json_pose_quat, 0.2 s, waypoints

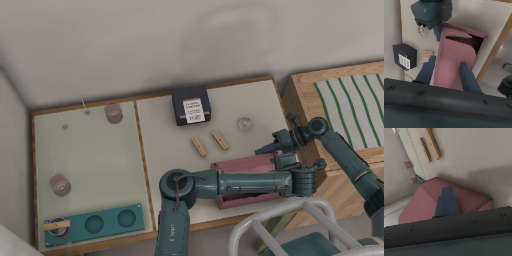R 525 -140 53, 0 85 -53, 2 -53 -85, 0. L 408 -135 191, 50 1 -86, -86 0 -50, 47. Base. Camera -2 217 1353, 45 -11 -89, -19 -98 2
{"right": {"position": [0.525, -0.140, 0.053], "rotation": [0.483, -0.876, -0.008, -0.003], "gripper": 0.000}, "left": {"position": [0.408, -0.135, 0.191], "rotation": [0.187, -0.684, 0.682, -0.181], "gripper": 0.047}, "base": [0.000, 0.000, 0.000]}

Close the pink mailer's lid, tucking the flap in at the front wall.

{"right": {"position": [0.525, -0.141, 0.053], "rotation": [0.482, -0.876, -0.007, -0.003]}, "left": {"position": [0.408, -0.135, 0.190]}}
